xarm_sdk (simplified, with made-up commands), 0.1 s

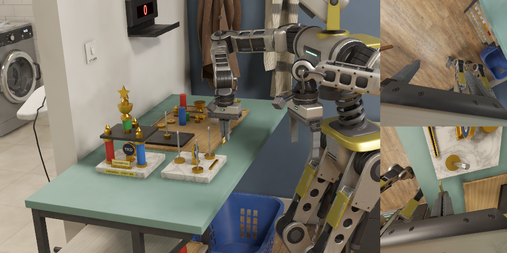R 361 -153 85, 0 -1 -100, 80 -60 0, 2. L 308 350 229, 0 0 -100, 0 -100 0, 110. Base. Camera 937 1616 793, -23 -91 -34, -96 26 -5
right.set_servo_cartesian([361.1, -152.9, 84.7, 179.9, 0.4, 53.1])
right.set_gripper_position(15)
left.set_servo_cartesian([307.8, 350.5, 229.5, 180.0, 0.0, 0.0])
left.set_gripper_position(850)
base.move(0.0, 0.0, 0.0)

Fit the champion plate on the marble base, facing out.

right.set_servo_cartesian([392.8, -109.0, 86.1, 179.8, 0.1, 53.2])
right.set_gripper_position(2)
left.set_servo_cartesian([307.6, 350.5, 229.3, 179.9, 0.0, 0.0])
base.move(-0.1, 0.0, 0.0)
